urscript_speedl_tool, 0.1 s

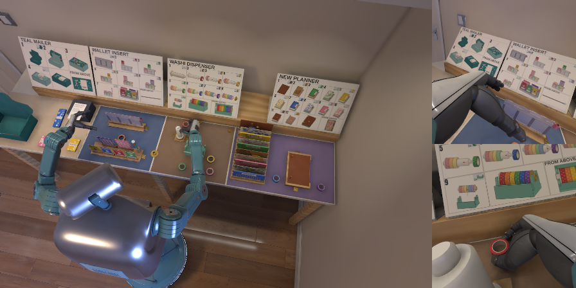R -182 1468 860, -62 64 45, 58 0 81, 23, tips 15 21 124, 16 73 125, 6 44 73. L -659 1250 758, 71 57 40, 49 0 -87, 96, tips 15 12 123, 21 -106 124, 4 -106 125. Base. Camera 1482, 0 90 44, 100 0 0

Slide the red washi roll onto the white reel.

speedl(in_tool([0.054, -0.004, -0.058, 0.00, 0.00, 0.00]), a=5) # right
rq_move(239) # right
set_thumb([0.000, 0.000, 0.000]) # right
set_index([0.000, 0.000, 0.000]) # right
set_middle([0.000, 0.000, -0.012]) # right
speedl(in_tool([0.000, 0.000, 0.000, 0.00, 0.00, 0.00]), a=5) # left
rq_move(0) # left
set_thumb([0.000, 0.000, 0.000]) # left
set_index([0.000, 0.000, 0.000]) # left
set_middle([0.000, 0.000, 0.000]) # left
set_base([0.000, 0.000, 0.00])
